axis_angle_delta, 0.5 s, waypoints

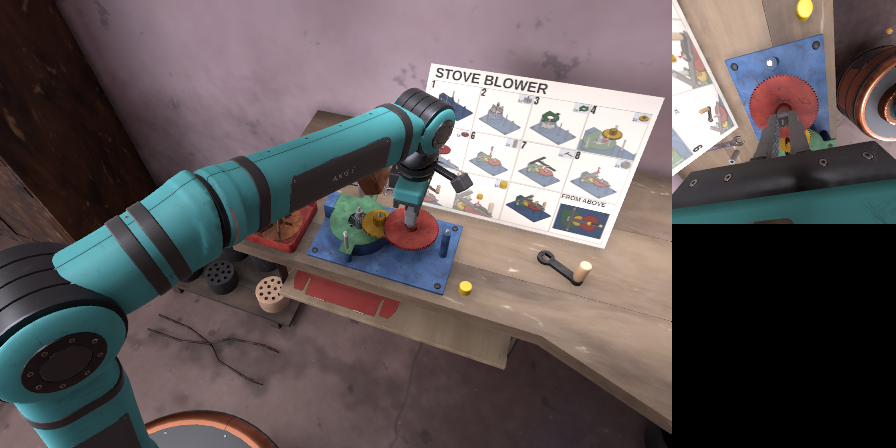R 733 -107 911, 0 0 -100, -96 -28 0, 14. Camera 235 -382 1583, 45 44 -77, 63 -78 -7

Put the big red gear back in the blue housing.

position: 0.1 0.0 -0.1; rotation: 0.89 -0.44 0.09 0.1; gripper: 3.0
